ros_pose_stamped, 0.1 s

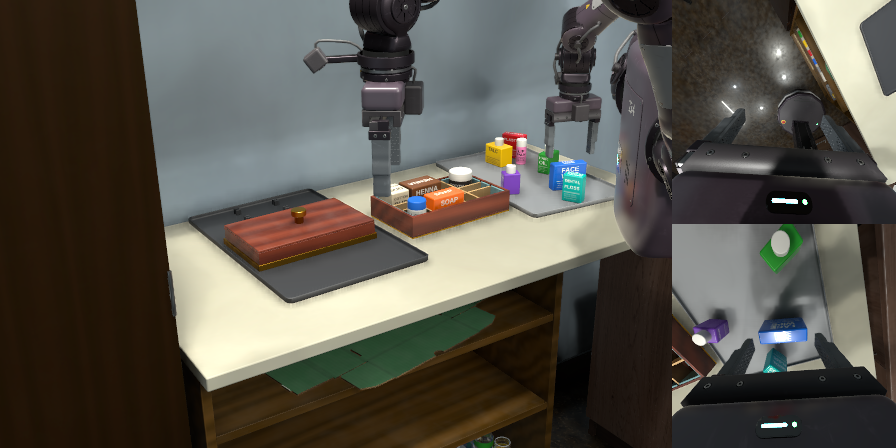R 151 -613 94, 0 1 -100, -93 -36 0, 87. L 464 227 330, 0 0 -100, 0 -100 0, 110. Base. Camera 345 1234 682, 17 -91 -39, -99 -17 -4
right_pose: {position: {x: 0.1508, y: -0.6129, z: 0.0941}, orientation: {x: -0.824, y: 0.567, z: 0.001, w: 0.002}}
right_gripper: {position: 0.0871}
left_pose: {position: {x: 0.4638, y: 0.2271, z: 0.3302}, orientation: {x: -1.000, y: 0.000, z: 0.001, w: 0.001}}
left_gripper: {position: 0.1100}
base: {forward: 0.0000, left: 0.0000, turn_left: 0.000}

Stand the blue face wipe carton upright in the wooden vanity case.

right_pose: {position: {x: 0.1519, y: -0.6123, z: 0.0873}, orientation: {x: -0.823, y: 0.568, z: 0.001, w: 0.002}}
left_pose: {position: {x: 0.4635, y: 0.2272, z: 0.3304}, orientation: {x: -1.000, y: 0.000, z: 0.001, w: 0.001}}
base: {forward: 0.0001, left: 0.0000, turn_left: 0.000}
